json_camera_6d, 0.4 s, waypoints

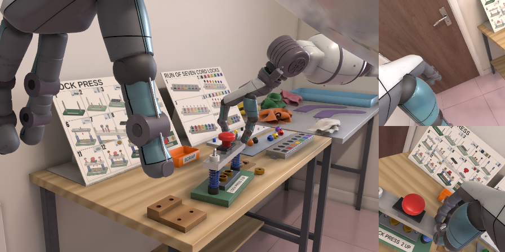R 134 27 968, -1 97 25, -89 -13 45, 19, tips 22 37 153, 34 76 155, 10 77 155. L -87 12 280, -1 97 24, 88 13 -45, 119, tips 22 14 152, 30 -130 154, 6 -130 154. Base. Camera 387, 2 -97 -24
{"right": {"position": [0.134, 0.027, 0.968], "rotation": [-0.465, 0.211, -0.860, -0.885, -0.127, 0.447], "gripper": 0.019, "thumb": [0.022, 0.037, 0.153], "index": [0.034, 0.076, 0.155], "middle": [0.010, 0.077, 0.155]}, "left": {"position": [-0.087, 0.012, 0.280], "rotation": [0.469, -0.208, 0.858, 0.883, 0.126, -0.452], "gripper": 0.119, "thumb": [0.022, 0.014, 0.152], "index": [0.030, -0.130, 0.154], "middle": [0.006, -0.130, 0.154]}, "base": [0.000, 0.000, 0.000]}

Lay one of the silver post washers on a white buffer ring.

{"right": {"position": [0.135, 0.018, 0.967], "rotation": [-0.468, 0.211, -0.858, -0.883, -0.128, 0.451], "gripper": 0.023, "thumb": [0.022, 0.036, 0.153], "index": [0.034, 0.078, 0.155], "middle": [0.010, 0.079, 0.155]}, "left": {"position": [-0.087, 0.012, 0.280], "rotation": [0.469, -0.208, 0.858, 0.883, 0.126, -0.452], "gripper": 0.119, "thumb": [0.022, 0.014, 0.152], "index": [0.030, -0.130, 0.154], "middle": [0.006, -0.130, 0.154]}, "base": [0.000, 0.000, 0.000]}
